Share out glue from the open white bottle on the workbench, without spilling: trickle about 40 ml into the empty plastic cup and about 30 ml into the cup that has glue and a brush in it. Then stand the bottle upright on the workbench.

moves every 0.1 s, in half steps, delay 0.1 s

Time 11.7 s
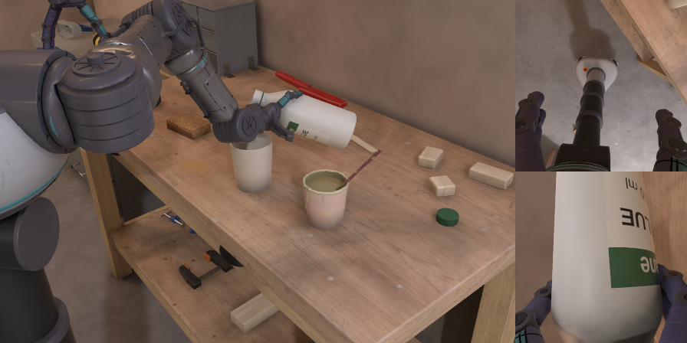C531 R511608485561520577466594503069t500463596i508543596m492543596e461552436 L427557445500600500599500485083t500550596i508451597m492451597e372517437

hold
hold
R499498499500500497500
hold
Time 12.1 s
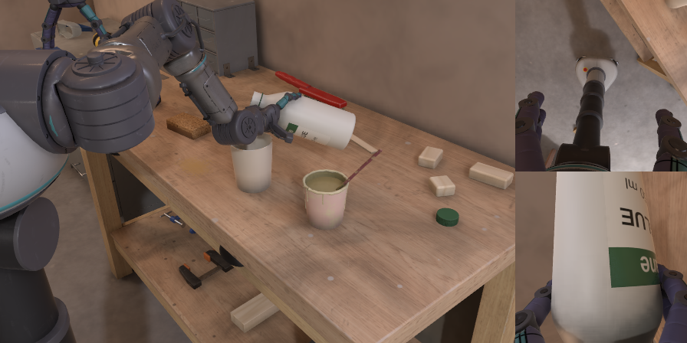C531 R511608485561520577466594503069t500463596i508543596m492543596e461552436 L427557445500600500599500485083t500550596i508451597m492451597e372517437

hold
hold
hold
hold
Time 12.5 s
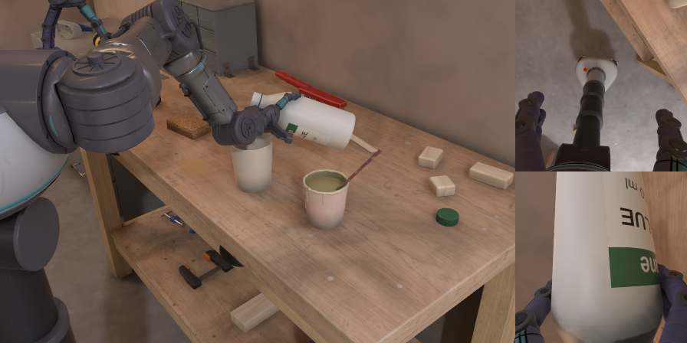C531 R510608485561520577466594503069t500463596i508543596m492543596e460552436 L427557445500600500599500485083t500550596i508451597m492451597e372517437

hold
hold
hold
R500502500498500486500
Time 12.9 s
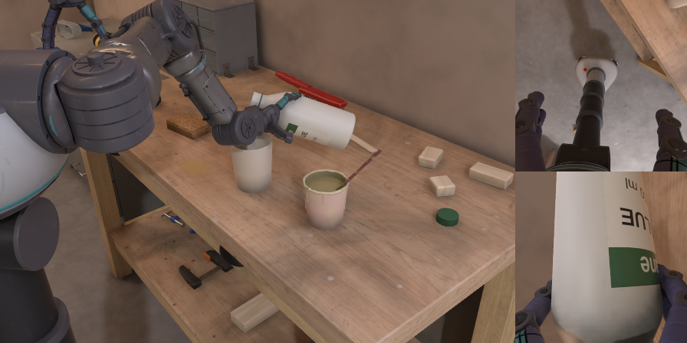C531 R510608485561520577466594503069t500463596i508543596m492543596e460552436 L427557445500600500599500485083t500550596i508451597m492451597e372517437

R500506500496500471500
R499504499498500467500
R499502499498500470500
R499498499499500474500
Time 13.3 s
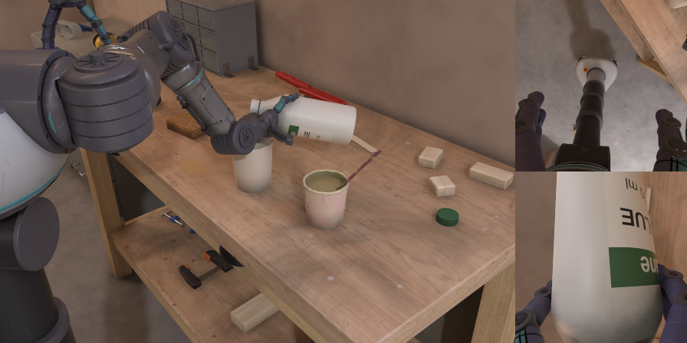C531 R511609485564510576484599501069t500463596i508543596m492543596e459557436 L427557445500600500599500485083t500550596i508451597m492451597e372517437

R499496499500500479500
R499494499500500484500
R497494500499500487500
hold
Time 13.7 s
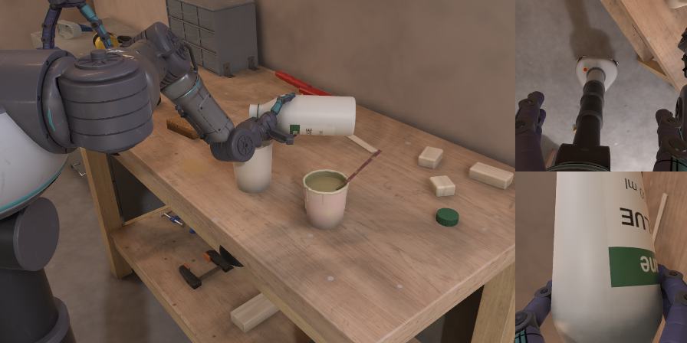C531 R510609485565501576498600500069t500463596i508543596m492543596e457562435 L427557445500600500599500485083t500550596i508451597m492451597e372517437

R499496499
hold
hold
hold
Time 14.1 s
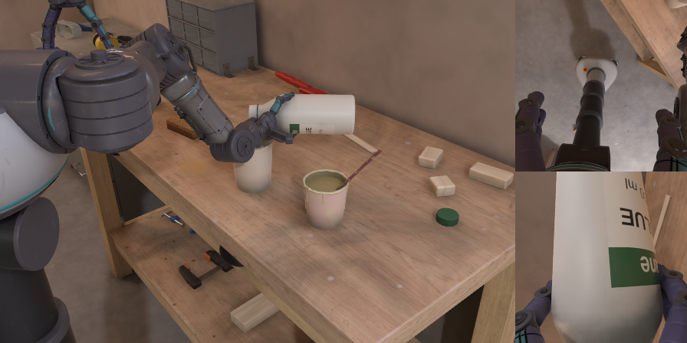C531 R510609485565501576499600500069t500463596i508543596m492543596e457562435 L427557445500600500599500485083t500550596i508451597m492451597e372517437

hold
hold
hold
R500496497
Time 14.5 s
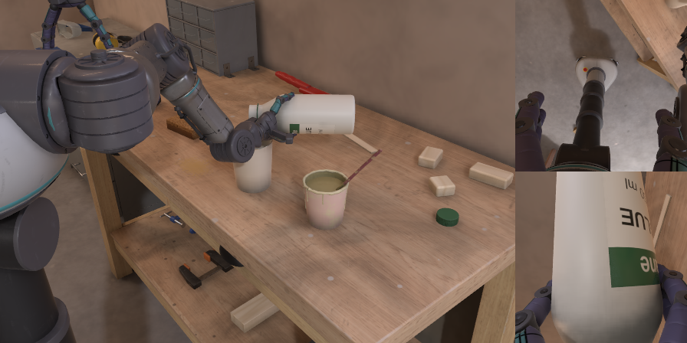C531 R510609485565501576499600500069t500463596i508543596m492543596e457562435 L427557445500600500599500485083t500550596i508451597m492451597e372517437

hold
hold
hold
hold
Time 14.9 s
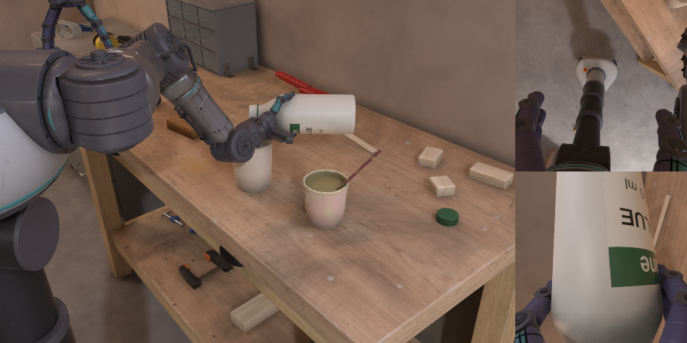C531 R510609485565501576499600500069t500463596i508543596m492543596e457562435 L427557445500600500599500485083t500550596i508451597m492451597e372517437

hold
hold
hold
hold
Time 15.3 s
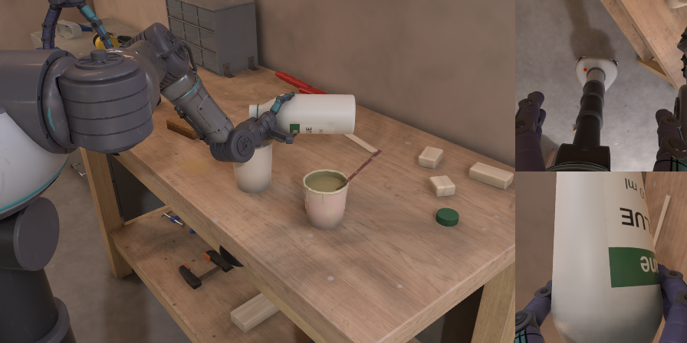C531 R510609485565501576499600500069t500463596i508543596m492543596e457562435 L427557445500600500599500485083t500550596i508451597m492451597e372517437

hold
hold
hold
hold
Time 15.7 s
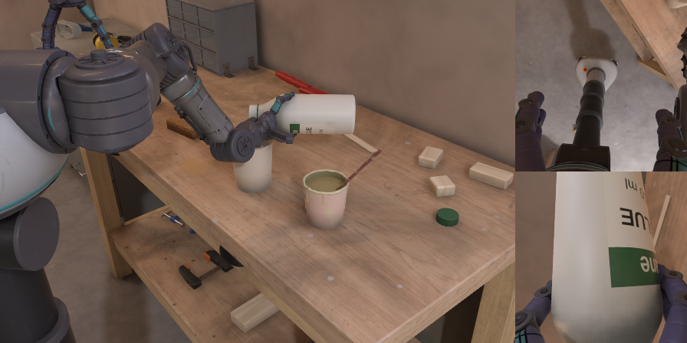C531 R510609485565501576499600500069t500463596i508543596m492543596e457562435 L427557445500600500599500485083t500550596i508451597m492451597e372517437

hold
hold
hold
hold
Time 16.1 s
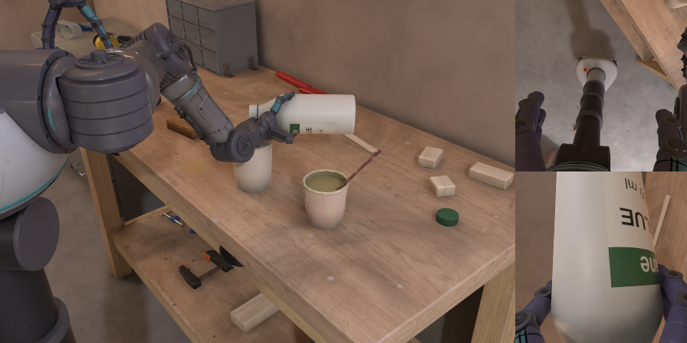C531 R510609485565501576499600500069t500463596i508543596m492543596e457562435 L427557445500600500599500485083t500550596i508451597m492451597e372517437

hold
hold
hold
hold
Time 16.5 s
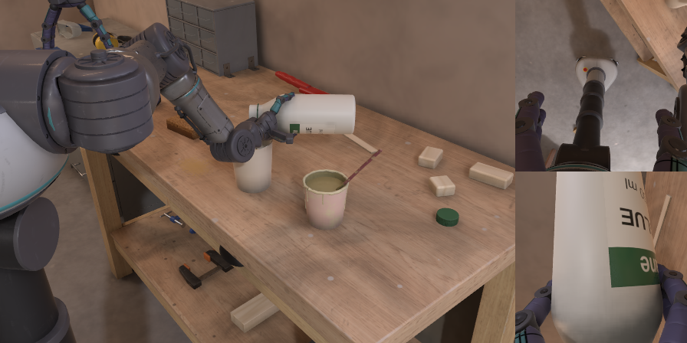C531 R510609485565501576499600500069t500463596i508543596m492543596e457562435 L427557445500600500599500485083t500550596i508451597m492451597e372517437

hold
hold
hold
hold
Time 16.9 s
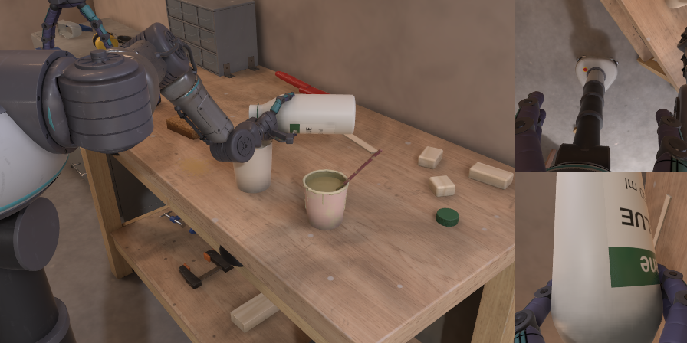C531 R510609485565501576499600500069t500463596i508543596m492543596e457562435 L427557445500600500599500485083t500550596i508451597m492451597e372517437

hold
hold
hold
hold
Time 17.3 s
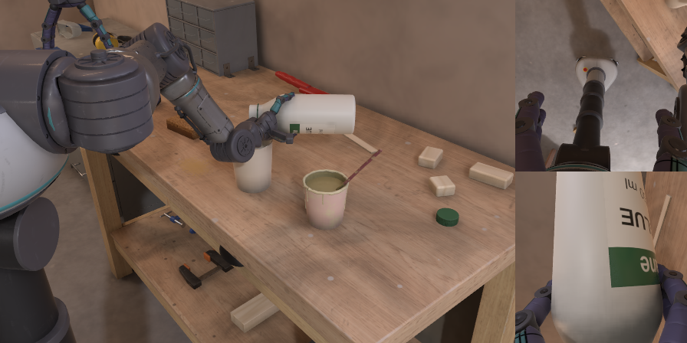C531 R510609485565501576499600500069t500463596i508543596m492543596e457562435 L427557445500600500599500485083t500550596i508451597m492451597e372517437

hold
hold
hold
hold
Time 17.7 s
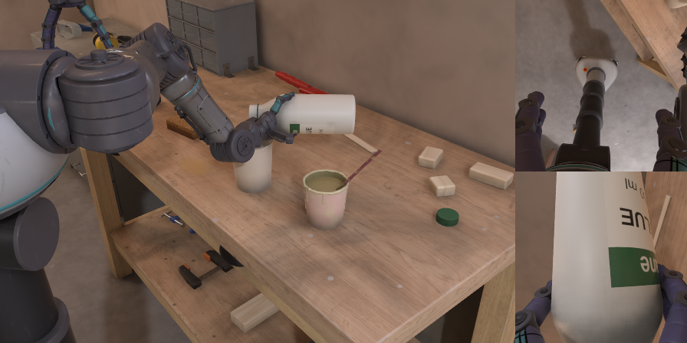C531 R510609485565501576499600500069t500463596i508543596m492543596e457562435 L427557445500600500599500485083t500550596i508451597m492451597e372517437

hold
hold
hold
hold
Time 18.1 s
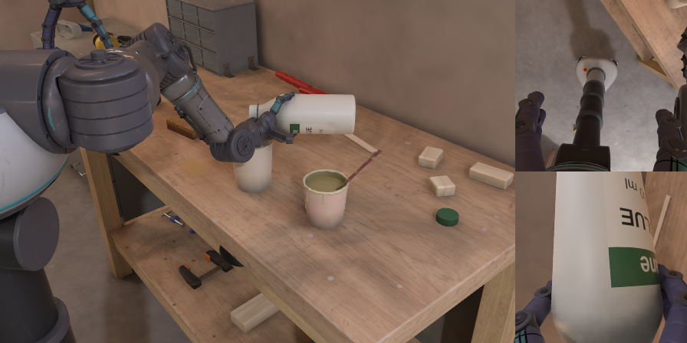C531 R510609485565501576499600500069t500463596i508543596m492543596e457562435 L427557445500600500599500485083t500550596i508451597m492451597e372517437

hold
R499496499500500494500
R497494500499500490500
hold
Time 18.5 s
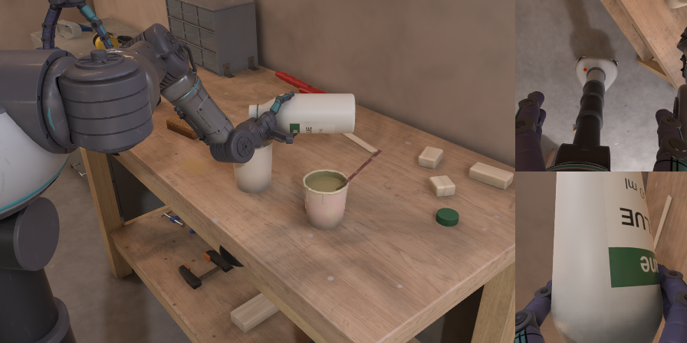C531 R510608485565499576502600500069t500463596i508543596m492543596e457562435 L427557445500600500599500485083t500550596i508451597m492451597e372517437

hold
R500498497500500497500
hold
hold
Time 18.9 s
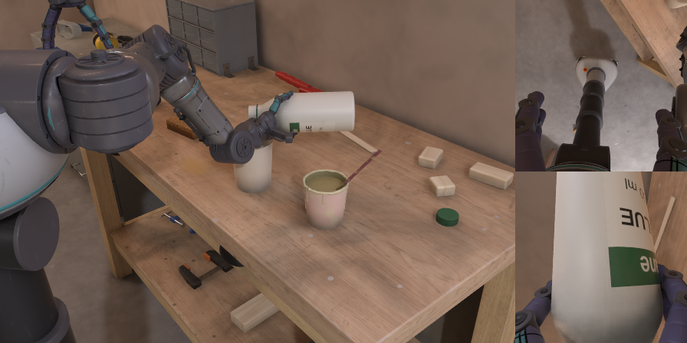C531 R510608485565498576503600500069t500463596i508543596m492543596e457563435 L427557445500600500599500485083t500550596i508451597m492451597e372517437

hold
hold
hold
R500496500
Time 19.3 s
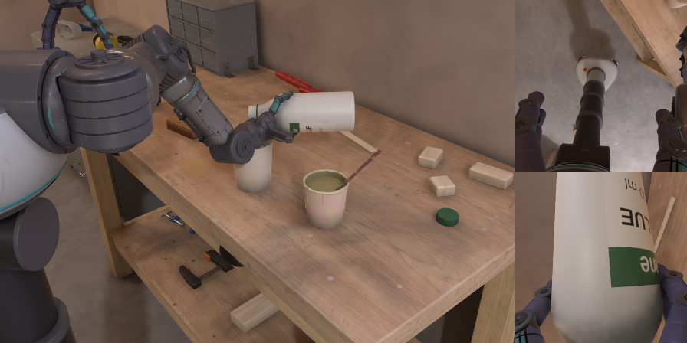C531 R510608485565498576503600500069t500463596i508543596m492543596e457563435 L427557445500600500599500485083t500550596i508451597m492451597e372517437

hold
hold
hold
hold
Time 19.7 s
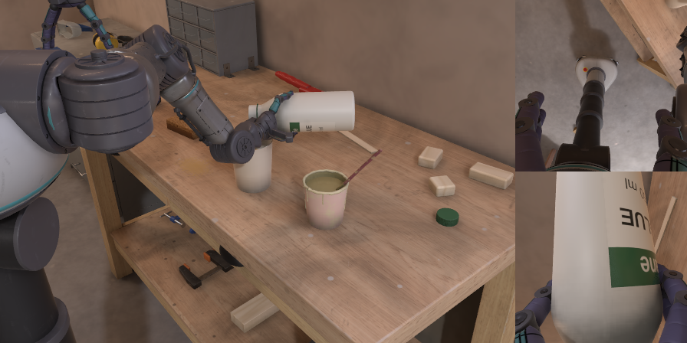C531 R510608485565498576503600500069t500463596i508543596m492543596e457562435 L427557445500600500599500485083t500550596i508451597m492451597e372517437

hold
hold
hold
hold
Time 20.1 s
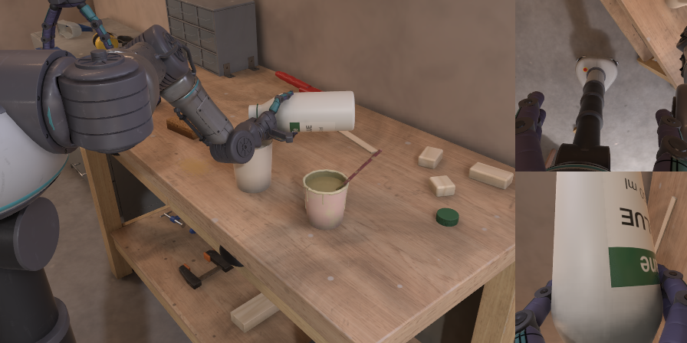C531 R510608485565498576503600500069t500463596i508543596m492543596e457562435 L427557445500600500599500485083t500550596i508451597m492451597e372517437

hold
hold
hold
hold
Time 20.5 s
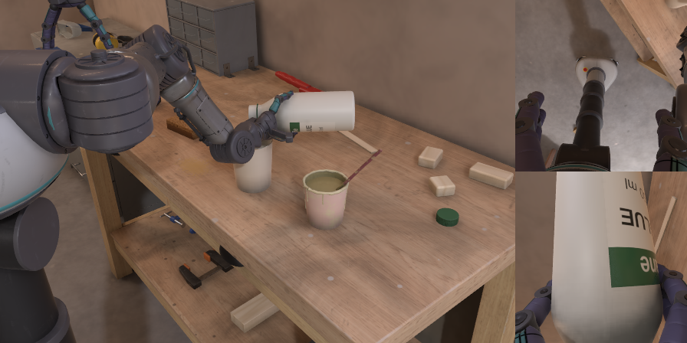C531 R510608485565498576503600500069t500463596i508543596m492543596e457562435 L427557445500600500599500485083t500550596i508451597m492451597e372517437

hold
R499498499501500501500
R501504499501500513500
R504506499501500526500
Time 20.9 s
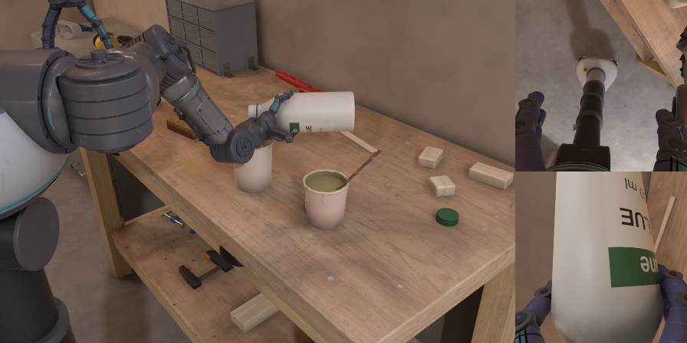C531 R510609485565501576499600500069t500463596i508543596m492543596e457562435 L427557445500600500599500485083t500550596i508451597m492451597e372517437

R501502499502500530500
R500496497502500530500
R501492499503500527500
R500492500503500524500
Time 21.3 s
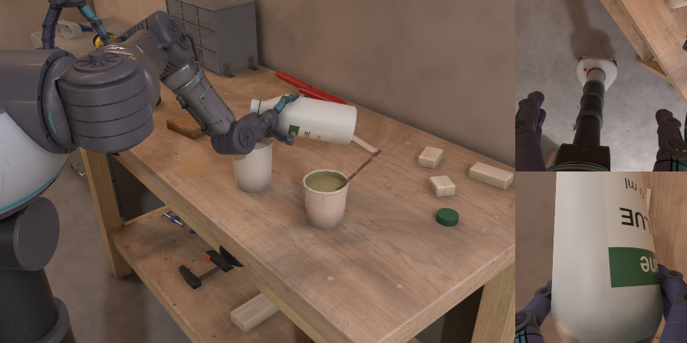C531 R511609485563514576476597502069t500463596i508543596m492543596e459556436 L427557445500600500599500485083t500550596i508451597m492451597e372517437

R499492499502500517500
R497494500501500510500
R499496499
hold
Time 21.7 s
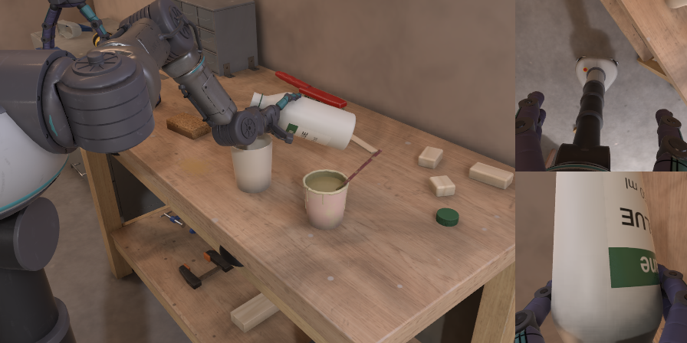C531 R511608485561520577466594503069t500463596i508543596m492543596e460553436 L427557445500600500599500485083t500550596i508451597m492451597e372517437

hold
hold
hold
hold
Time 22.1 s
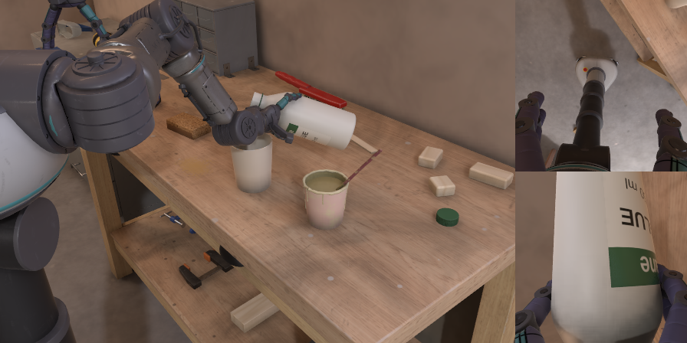C531 R511608485561520577466594503069t500463596i508543596m492543596e460553436 L427557445500600500599500485083t500550596i508451597m492451597e372517437

hold
hold
hold
hold
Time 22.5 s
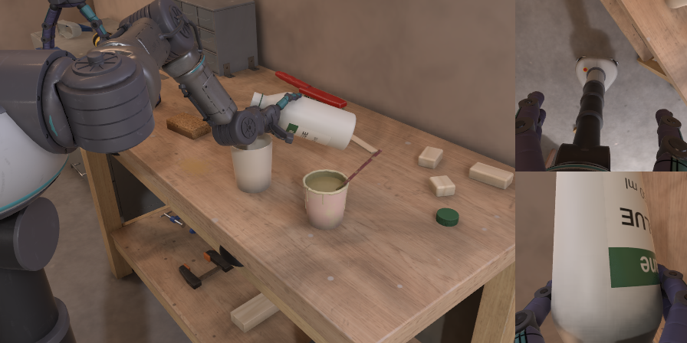C531 R511608485561520577466594503069t500463596i508543596m492543596e460553436 L427557445500600500599500485083t500550596i508451597m492451597e372517437

hold
hold
hold
hold
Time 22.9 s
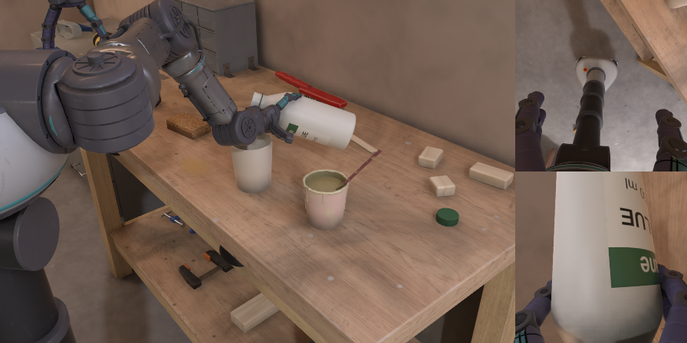C531 R511608485561520577466594503069t500463596i508543596m492543596e460553436 L427557445500600500599500485083t500550596i508451597m492451597e372517437

hold
hold
hold
hold
